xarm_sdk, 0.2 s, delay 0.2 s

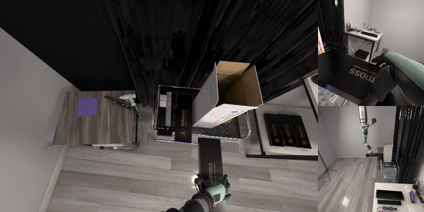R 176 -269 94, 42 -10 -90, 2 -99 12, 96, tips 12 -15 121, 27 115 120, 5 107 125, -16 109 121, -44 122 85. Base. Camera 256 6 798, 36 4 -93, 11 -99 0
arm.set_servo_cartesian([175.9, -269.5, 93.9, 172.3, -24.4, 4.5])
arm.set_gripper_position(850)
arm.move_thumb(12.1, -14.6, 120.7)
arm.move_index(27.0, 115.5, 120.0)
arm.move_middle(5.0, 107.3, 125.1)
arm.move_ring(-16.3, 108.5, 121.1)
arm.move_little(-44.2, 121.9, 85.0)
base.move(0.0, 0.0, 0.0)

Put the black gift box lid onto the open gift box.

arm.set_servo_cartesian([175.8, -269.4, 93.9, 172.3, -24.4, 4.5])
arm.move_thumb(11.3, -0.5, 124.4)
arm.move_index(27.5, 117.0, 119.2)
arm.move_middle(5.0, 99.0, 126.1)
arm.move_ring(-15.5, 102.0, 123.1)
arm.move_little(-44.8, 122.5, 84.4)
base.move(-0.6, 82.2, 0.0)
